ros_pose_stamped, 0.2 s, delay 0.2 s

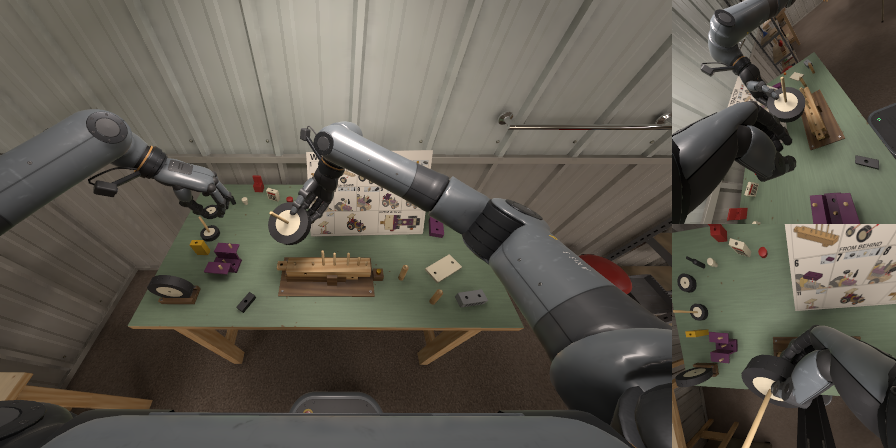R 552 102 1070, -60 65 -46, 46 -18 -87, 20, tips 17 28 123, 25 64 124, 6 64 124, -14 63 121. L 509 294 1119, 0 -1 -100, -24 97 -1, 17, tips 17 -30 123, 25 -64 125, 6 -63 124, -13 -41 66. Base. Head 0 50. Camera 127 0 1528, 64 0 -77, 0 -100 0
right_pose: {position: {x: 0.5518, y: 0.1020, z: 1.0697}, orientation: {x: -0.757, y: -0.394, z: 0.137, w: 0.503}}
right_gripper: {position: 0.0200}
right_thumb: {thumb_x: 0.0173, thumb_y: 0.0276, thumb_z: 0.1230}
right_index: {index_x: 0.0251, index_y: 0.0641, index_z: 0.1243}
right_middle: {middle_x: 0.0056, middle_y: 0.0640, middle_z: 0.1238}
right_ring: {ring_x: -0.0140, ring_y: 0.0633, ring_z: 0.1209}
left_pose: {position: {x: 0.5090, y: 0.2942, z: 1.1191}, orientation: {x: 0.122, y: -0.993, z: 0.005, w: 0.002}}
left_gripper: {position: 0.0168}
left_thumb: {thumb_x: 0.0167, thumb_y: -0.0302, thumb_z: 0.1234}
left_index: {index_x: 0.0250, index_y: -0.0636, index_z: 0.1248}
left_middle: {middle_x: 0.0056, middle_y: -0.0634, middle_z: 0.1243}
left_ring: {ring_x: -0.0131, ring_y: -0.0405, ring_z: 0.0663}
base: {forward: 0.0000, left: 0.0000, turn_left: 0.000}
head: {pan: 0.002, tilt: 0.873}

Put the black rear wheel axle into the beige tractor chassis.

right_pose: {position: {x: 0.5813, y: 0.1003, z: 1.0682}, orientation: {x: -0.777, y: -0.482, z: 0.129, w: 0.383}}
right_gripper: {position: 0.0054}
right_thumb: {thumb_x: 0.0208, thumb_y: 0.0576, thumb_z: 0.1111}
right_index: {index_x: 0.0240, index_y: 0.0466, index_z: 0.1181}
right_middle: {middle_x: 0.0056, middle_y: 0.0559, middle_z: 0.1207}
right_ring: {ring_x: -0.0140, ring_y: 0.0580, ring_z: 0.1198}
left_pose: {position: {x: 0.5181, y: 0.3325, z: 1.0368}, orientation: {x: 0.158, y: -0.987, z: 0.004, w: 0.000}}
left_gripper: {position: 0.0172}
left_thumb: {thumb_x: 0.0168, thumb_y: -0.0297, thumb_z: 0.1234}
left_index: {index_x: 0.0249, index_y: -0.0635, index_z: 0.1248}
left_middle: {middle_x: 0.0056, middle_y: -0.0633, middle_z: 0.1243}
left_ring: {ring_x: -0.0132, ring_y: -0.0405, ring_z: 0.0664}
base: {forward: 0.0001, left: 0.0000, turn_left: 0.000}
